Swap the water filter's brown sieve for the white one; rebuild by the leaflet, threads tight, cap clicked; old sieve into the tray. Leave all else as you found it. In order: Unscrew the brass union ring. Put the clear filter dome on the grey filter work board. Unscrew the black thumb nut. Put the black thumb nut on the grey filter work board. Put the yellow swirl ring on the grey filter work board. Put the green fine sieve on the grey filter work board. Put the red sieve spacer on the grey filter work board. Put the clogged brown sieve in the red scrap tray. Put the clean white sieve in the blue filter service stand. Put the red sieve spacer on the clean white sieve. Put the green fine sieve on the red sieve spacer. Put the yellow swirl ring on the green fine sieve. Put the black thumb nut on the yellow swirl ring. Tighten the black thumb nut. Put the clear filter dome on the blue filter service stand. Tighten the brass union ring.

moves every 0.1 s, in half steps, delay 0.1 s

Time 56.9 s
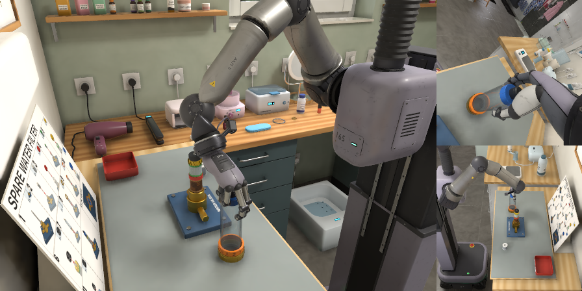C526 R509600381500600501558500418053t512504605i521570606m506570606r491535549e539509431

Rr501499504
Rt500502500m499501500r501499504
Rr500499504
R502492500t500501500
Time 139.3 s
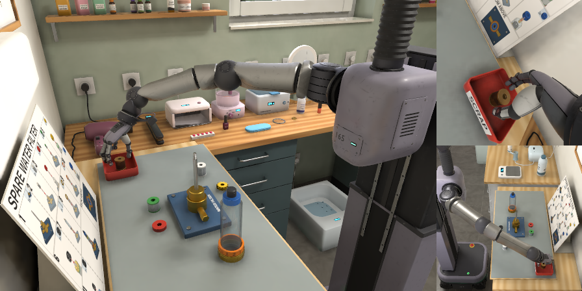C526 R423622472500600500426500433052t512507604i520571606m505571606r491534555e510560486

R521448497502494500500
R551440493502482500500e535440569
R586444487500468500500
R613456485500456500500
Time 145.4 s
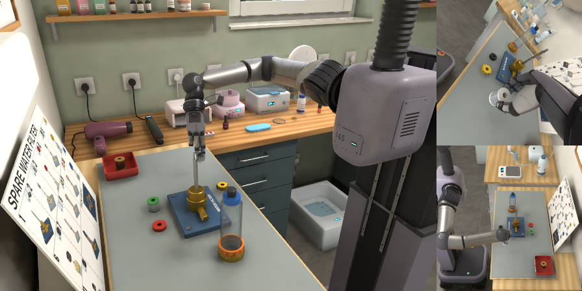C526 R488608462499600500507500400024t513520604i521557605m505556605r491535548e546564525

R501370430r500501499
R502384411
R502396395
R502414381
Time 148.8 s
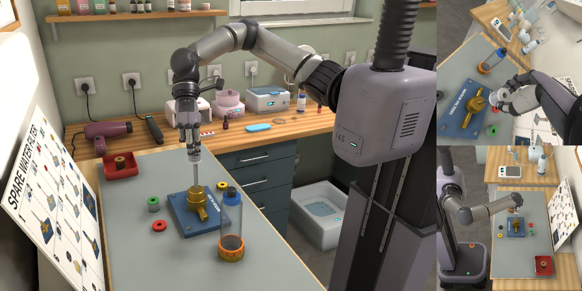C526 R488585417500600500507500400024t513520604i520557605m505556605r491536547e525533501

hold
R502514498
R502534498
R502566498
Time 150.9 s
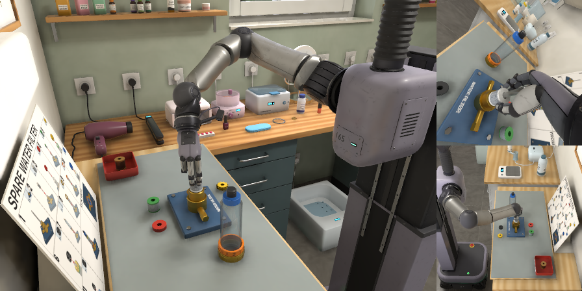C526 R488606417500600500507500400032t512516604i521561605m505560606r491536547e521539500

Ri499509500m500510499r500498506
Rr500499505
Rr500500504
hold
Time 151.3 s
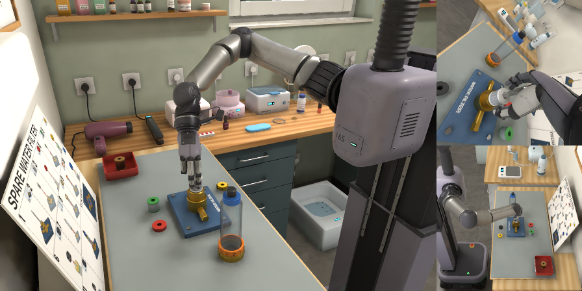C526 R488606417500600500507500400053t513507604i520572606m505572605r491534553e521539500

hold
R502498498
R502492498
R502470498
R502444498
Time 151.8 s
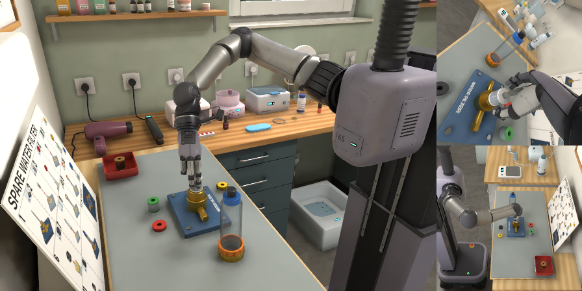C526 R488605417500600500507500400054t513506604i520572606m505572605r491534555e521539500

R502410498e517480512
R497390496500498500500
R472402480500490500500
R443434460500480500500
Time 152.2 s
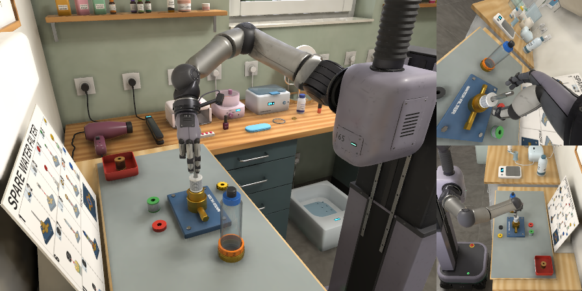C526 R488592417500600500507500400054t513506604i520572606m505572605r491534555e523536501

R419488443500472500500
R408536435500470500500
R415578438500472500500
R430606448500476500500
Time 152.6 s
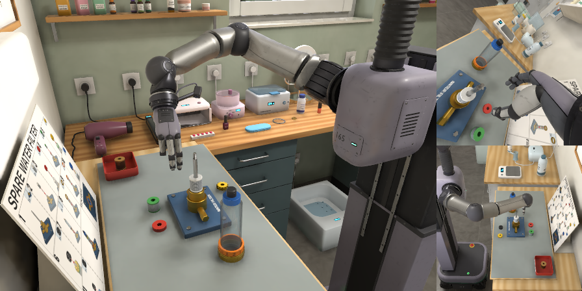C526 R476590409501600500521500402054t513506604i520572606m505572605r491534555e517535489

R449628461500482502500
R463638473500488502500
R478626483
R489604490500496502500
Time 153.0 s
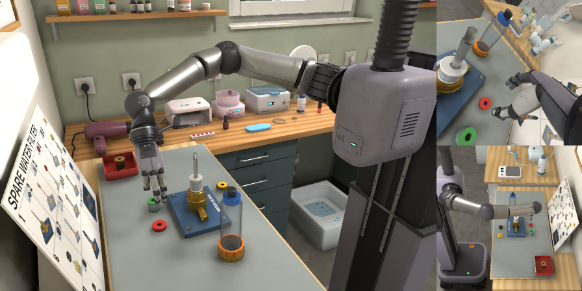C526 R467609403501600500530500405054t513506604i520572606m505572605r491534555e509545475

R499568496
hold
hold
hold
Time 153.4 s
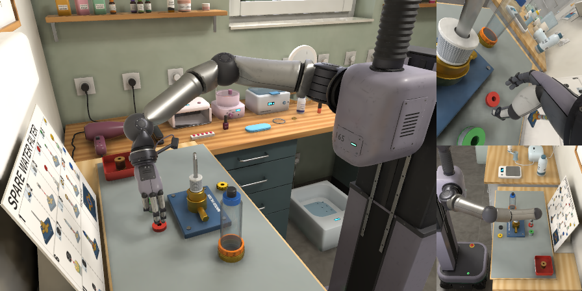C526 R466620403500600500531500405054t513506604i520572606m505572605r491534555e507552471

R502500498
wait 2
R502520498
R502540498498500500500
R502554498
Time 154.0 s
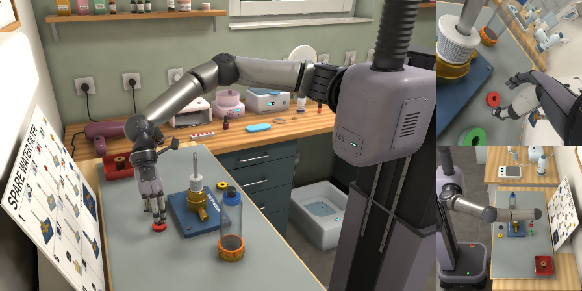C526 R466621403500600500531500405054t513506604i520572606m505572605r491534555e507553471

R502550498
R502536498
hold
hold
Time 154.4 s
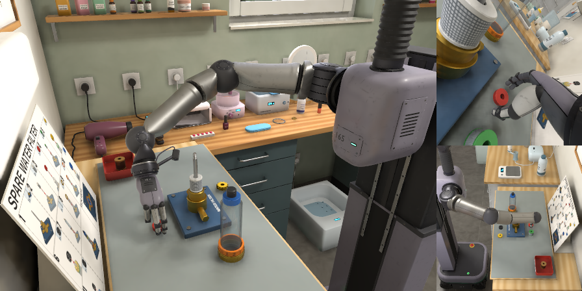C526 R466629403501600499531499405054t513506604i520572606m505572605r491534555e507557470

hold
R502500500
hold
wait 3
R504498501
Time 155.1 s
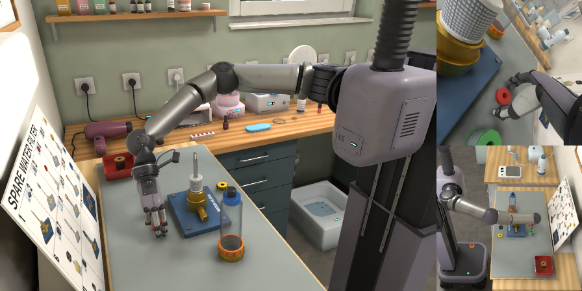C526 R466630403500600499531499405054t513506604i520572606m505572605r491534555e507558470

hold
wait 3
Rt500509500i500492500m500492500
R502496498t500513500i500489500m500488500
Ri500489500m500488500
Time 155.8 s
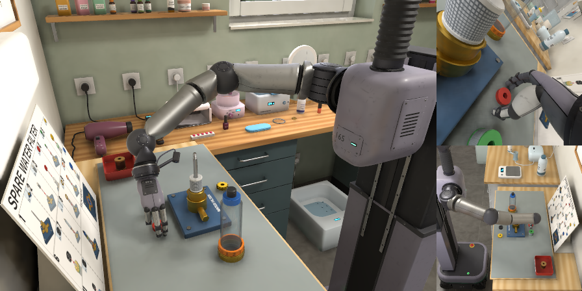C526 R466630403500600499531499405051t513507604i520571606m505571605r491534555e507558470

Rt500511500i500488500m500488500
Rt500509500i500494500m500495500
Rt500499500i500498500m500499500
Rt501507498i499497498m500497498
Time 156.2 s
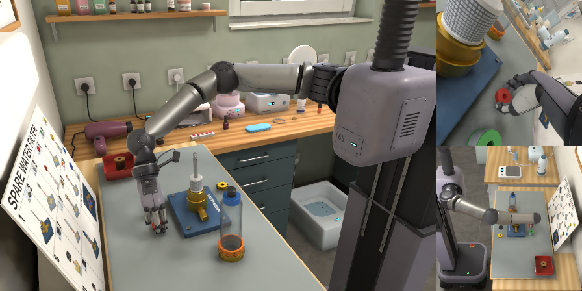C526 R466629403500600499531499405029t513517605i520559606m505560606r491534555e507558470

R502500498t501515496i499493498m500493497r500500497
Rt502521494i499490497m500491496
Ri499491498m500491497
Ri499490498m500490497r500500498
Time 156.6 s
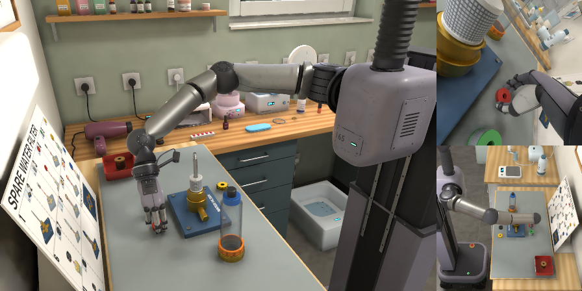C526 R466630403500600499531499405028t513519604i520558605m505559605r491534553e507558470

Rr500500498
R502494498r500500498
R502488498e503500508
R502476498r500501498
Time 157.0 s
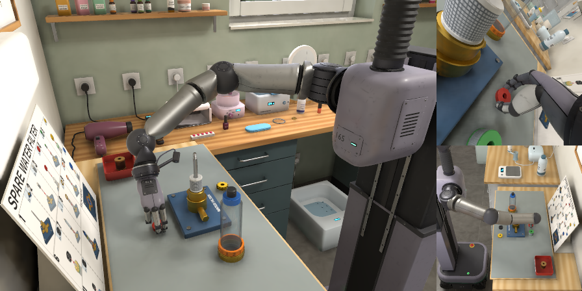C526 R466630403500600499531499405028t513519604i520558605m506559605r491534551e507558470

R502462498
R504436499
R506406501r500501498
R510382503
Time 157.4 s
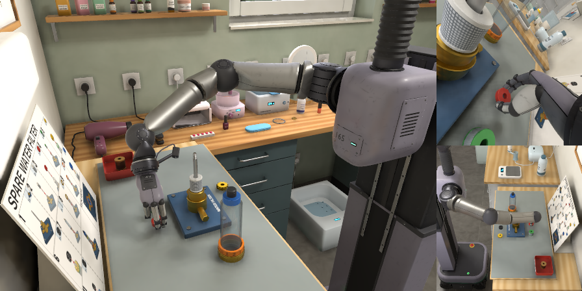C526 R466625403500600499531499405028t513519604i520558605m506559605r491535549e507556471

R515368508
R522362513
R532362518
R545368526
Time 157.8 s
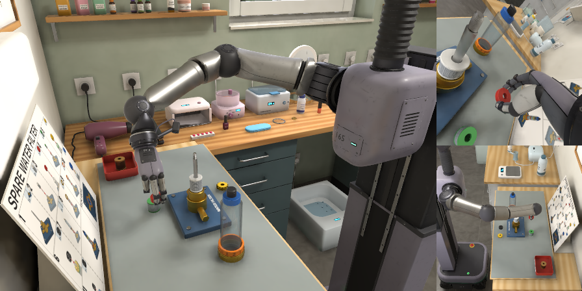C526 R468606404500600499531499405028t513519604i520558605m506559605r491536547e509546475

R558378536
R575394546e544456578
R589416556e550470591
R590448554e549486589
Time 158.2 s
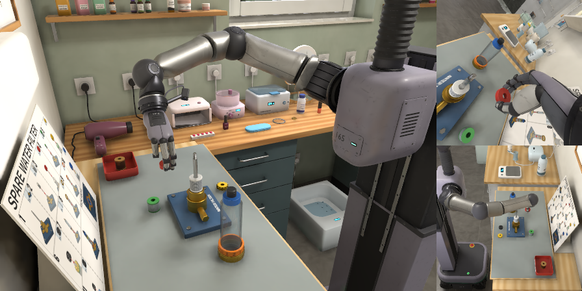C526 R475587409500600499531499405028t513519604i520558605m506559605r491536547e515536485

R577482546e541500574
R554504531
hold
R515506506
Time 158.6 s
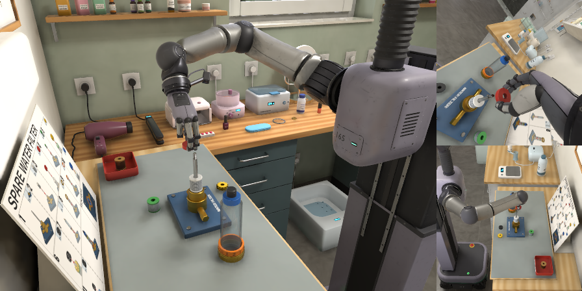C526 R488582417500600499531499405027t513519604i520558605m506559605r491536547e522535498

hold
R504500499
hold
hold
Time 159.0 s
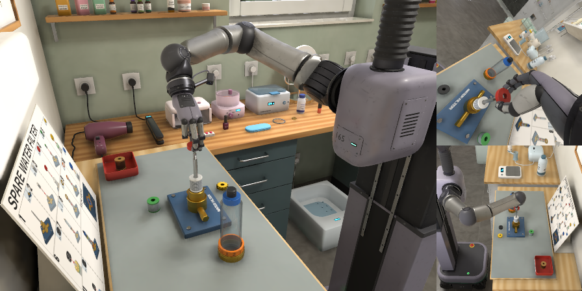C526 R489583418500600499531499405027t513519604i520558605m506559605r491536547e522535499

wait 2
R503502496502500502500
R501508496
R501512496
R500514498
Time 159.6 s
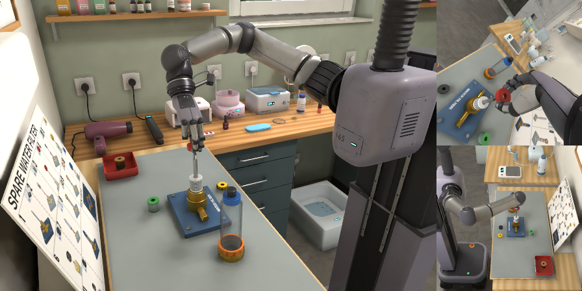C526 R489583417500600500531500405027t513519604i520558605m506559605r491536547e522535498

R502514498
R502514498
R502514498
R502516498
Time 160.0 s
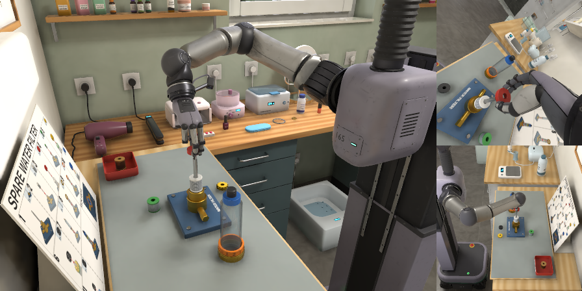C526 R489586417500600500531500405027t513519604i520558605m506559605r491536547e522536498

R502516498
R502516498
R502514498
R502514498
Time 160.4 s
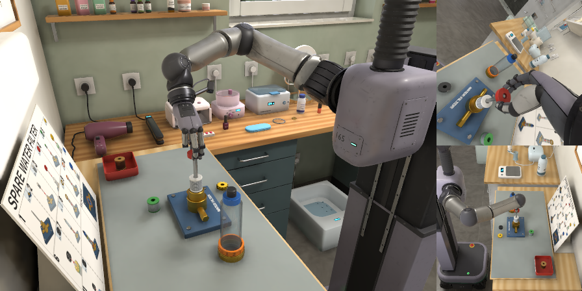C526 R489588417500600500531500405027t513519604i520558605m506559605r491536547e521536498

R502514498
R502516498
R502514498
hold
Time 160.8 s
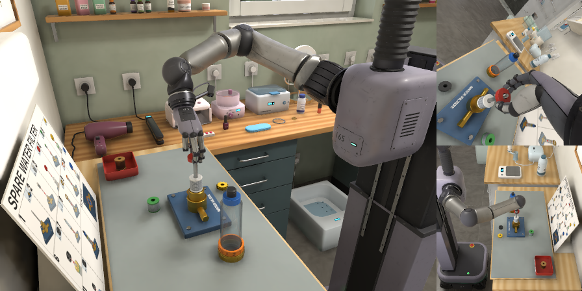C526 R489591417500600500531500405027t513519604i520558605m506559605r491536547e521537498

hold
hold
hold
R500516498
R500534498
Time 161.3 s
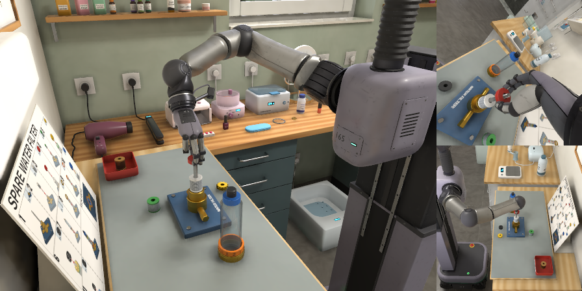C526 R489592417500600500531500405028t513519604i520558605m506559605r491536547e521537498

R500554498
R502562498
R502552498
R502534498
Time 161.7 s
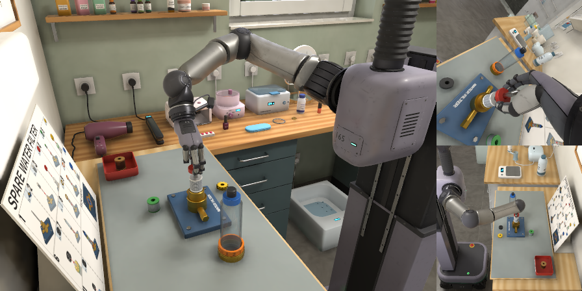C526 R489599417500600500531500405028t513519604i520558605m506559605r491536547e520539498

hold
hold
hold
hold
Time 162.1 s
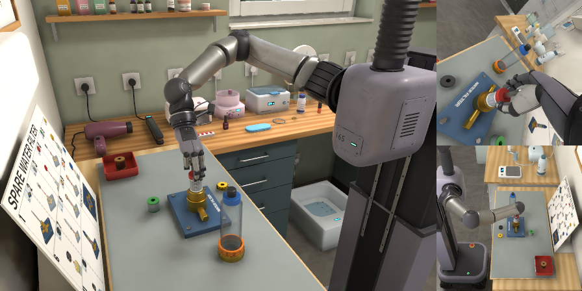C526 R489603417500600500531500405028t513519604i520558605m506559605r491536547e519541497

Rt501515496i499492498m499492498
Rt500505499i500497499m500497499
Rt500499500i500501500m500501500
Rt500498500i500502500m500502500
Rt500497500i500504500m500504500
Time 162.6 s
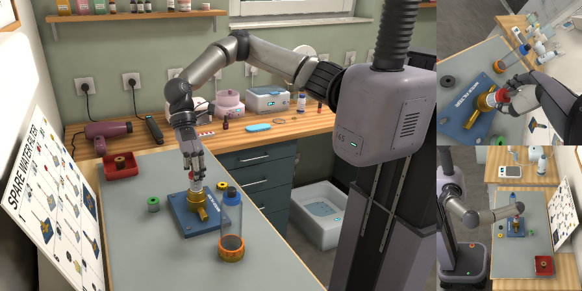C526 R489603417500600500531500405030t513517604i521559605m506560605r491536547e519541497

Rt500496500i500505500m500504500
Rt500490500i500511500m500510500r500499504
Rt500492500
Rt500495500r500499504
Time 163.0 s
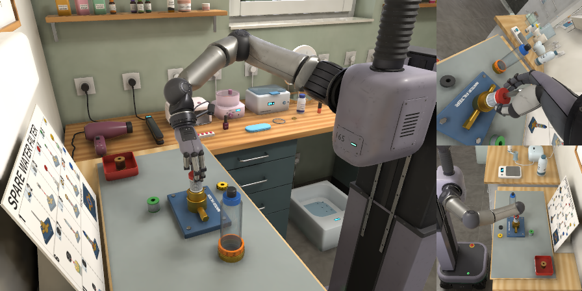C526 R489603417500600500531500405040t513512604i521565606m506565605r491536548e519541497

Rr500499504
Rr500499504
hold
R502492498r500500502
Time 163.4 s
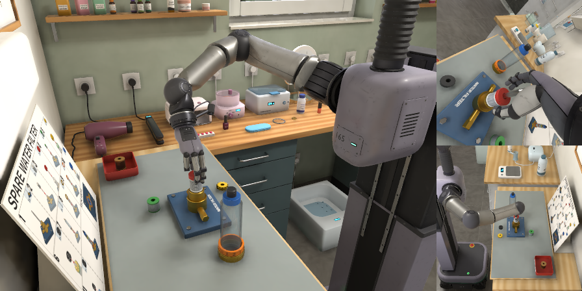C526 R489603417500600500531500405051t513507604i520571605m505571605r492534553e519541497

R502476498
R502454498
R502426500
R496406499500502500500
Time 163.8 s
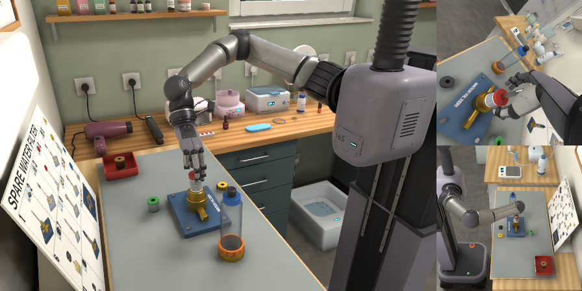C526 R489600417500600500531500405051t513507604i520571605m505571605r491534555e520540498

R467412502500516500500
R435436506500532500500e499484490
R404478508500548500500e490496483
R386518511500556500500e483508478
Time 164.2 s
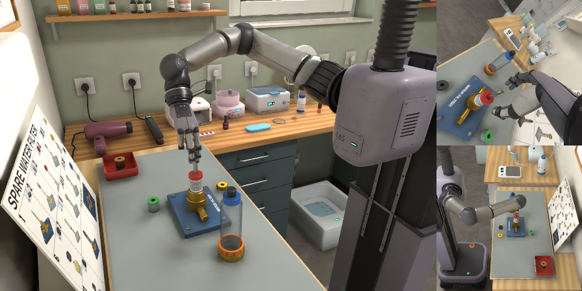C526 R485587418499600500525500403051t513507604i520571605m505571605r491534555e521536497

R388558511500556500500
R396586510500552500500
R418612507502542500500
R439628506502532502500
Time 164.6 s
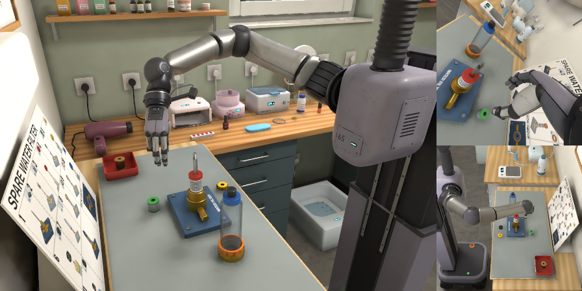C526 R468593419500600500497500400051t513507604i520571605m505571605r491534555e518537493

R461624503502520502500
R478608501500512502500
R492572501
hold
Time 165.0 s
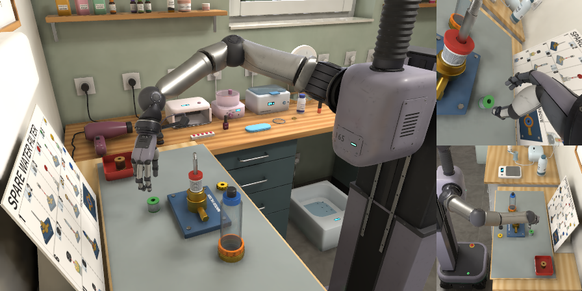C526 R459611420500600501483501401051t513507604i520571605m505571605r491534555e514544489

hold
hold
hold
R502500498
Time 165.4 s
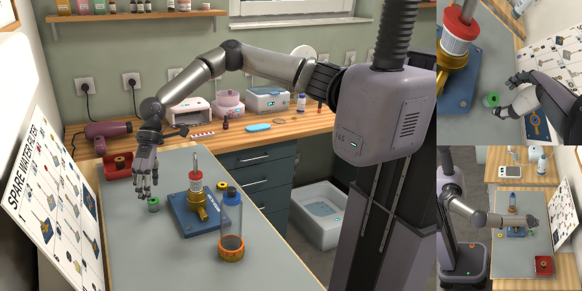C526 R459616420500600500482500402051t513507604i520571605m505571605r491534555e513546489

R502504498
R504522501
R506540501
R506552501
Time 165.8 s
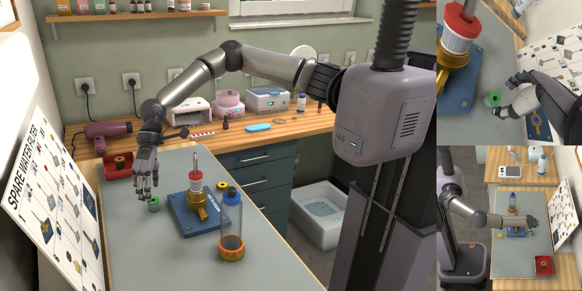C526 R459618420500600500482500402051t513507604i520571605m505571605r491534555e513547488

R506552501
R504538501
hold
hold
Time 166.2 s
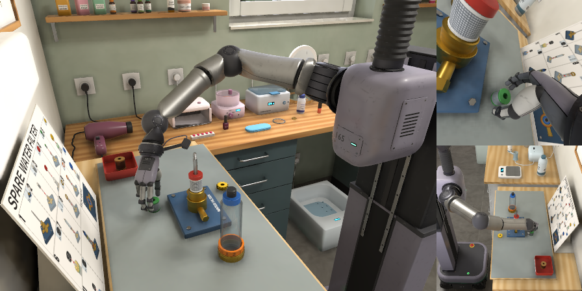C526 R460625420500600500482500402051t513507604i520571605m505571605r491534555e512550488

hold
hold
Rt500505500i499496500m500496500
Rt500512500i499488500m500488500
Rt500512500m500488500
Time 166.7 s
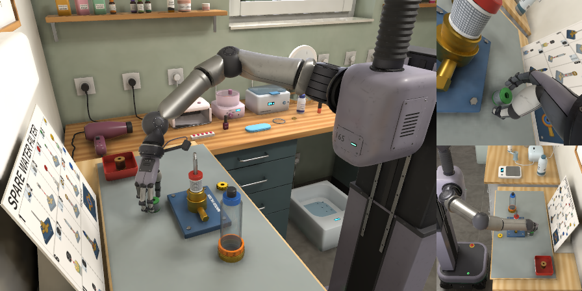C526 R460626421500600500482500402048t513509604i520569605m505569605r491534555e512551488

Rt500511500i500488500m500488500
Rt500510500i500494500m500495500
Rt499500500m500499500
Rt500505499i500497499m500497499
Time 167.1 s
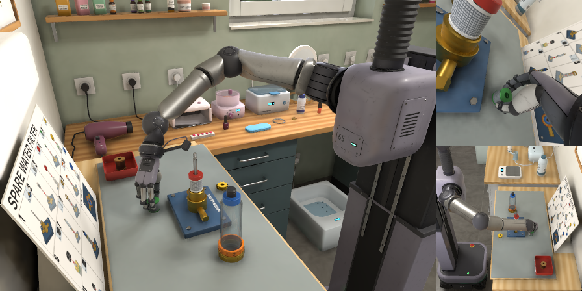C526 R460626421500600500482500402027t513519605i520559606m505559606r491534555e512551488

Rt501512496i499493498m500493497r500500497
Rt502519494i499491497m499491496
Rt502518495
R502496498t502519495i499490498m499490497r500500498
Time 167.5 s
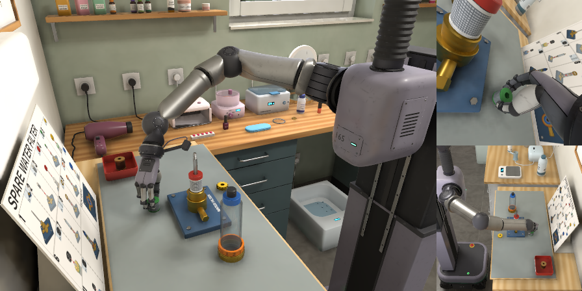C526 R460626421500600500482500402025t513520604i520557605m505558605r492534553e512551488

R502490498t501516496i499492498m500492498r500500498
R502482498t501513497i499493498m500493498r500500498
R502470498i499493498r500500498
R502452498m500493498r500500498
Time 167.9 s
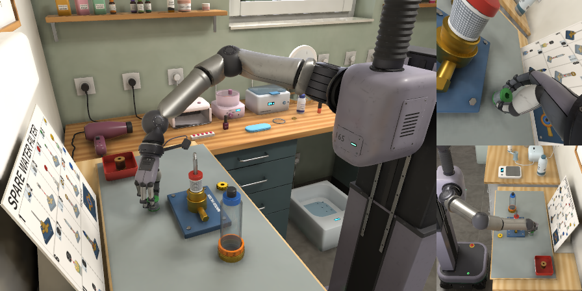C526 R460625421500600500482500402025t513520604i520557605m505558605r492534551e512550488

R504420499r500501498e514466516
R508392499e519456521
R514370498
R523360497r500501498
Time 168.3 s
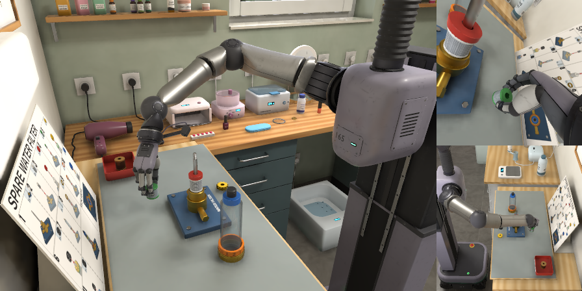C526 R460613421500600500482500402025t513519604i520557605m505558605r491535549e514546490

R537360495
R551364493
R568374493t501514497
R584386491t501516496i499492498m500492497
